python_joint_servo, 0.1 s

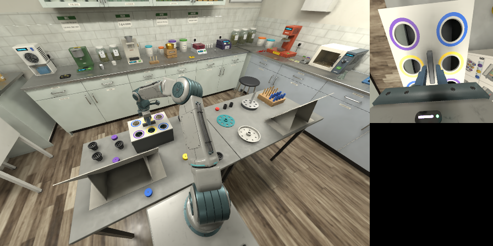R joints 17 52 43 80 -37 63 -58, 658 85 1018, 0 0 -100, -100 0 0, 23. Torso joints 609. Base. Camera -2 116 1623, 64 -30 -71, -42 -91 0
arm.servo_j([0.294, 0.901, 0.747, 1.389, -0.644, 1.102, -1.012])
arm.gripper.move(0.023)
torso.move(0.609)
base.move(0.000, 0.000, 0.000)

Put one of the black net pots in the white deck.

arm.servo_j([0.266, 0.869, 0.762, 1.348, -0.615, 1.165, -1.008])
arm.gripper.move(0.063)
